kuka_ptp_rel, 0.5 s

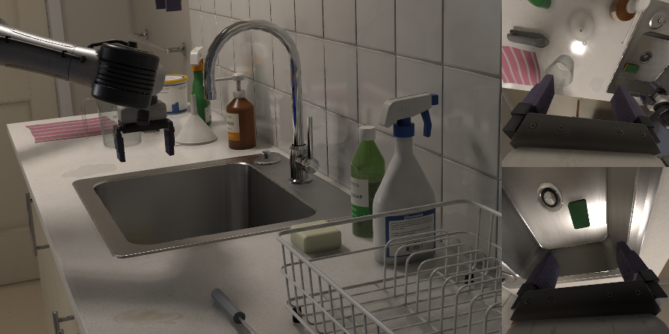R joints 74 43 -93 122 -107 85 -10, 408 -154 1007, 0 0 -100, -100 0 0, 94. L joints 110 40 -97 84 104 -97 44, 584 251 1276, 0 0 -100, 0 -100 0, 94. Torso joints 606. Base. Camera 62 -1848 1432, 31 91 -27, 94 -34 -6

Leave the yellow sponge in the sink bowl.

END
